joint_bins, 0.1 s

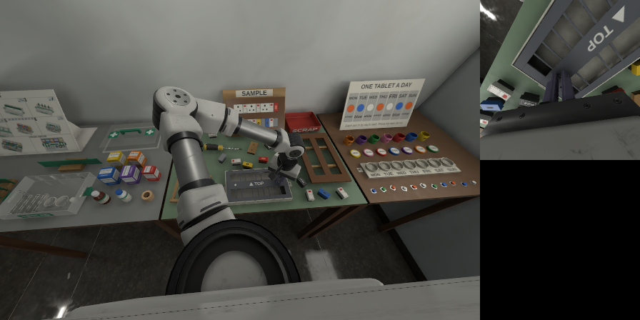R joints -26 104 112 122 89 65 120, 584 -202 41, 0 1 -100, 56 83 1, 8. Torso joints 665. Base. Head -4 53. Camera 244 -5 649, 61 -5 -79, -8 -100 0

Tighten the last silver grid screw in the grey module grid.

128 128 128 128 128 128 169 53 128 128 128 128 128 128
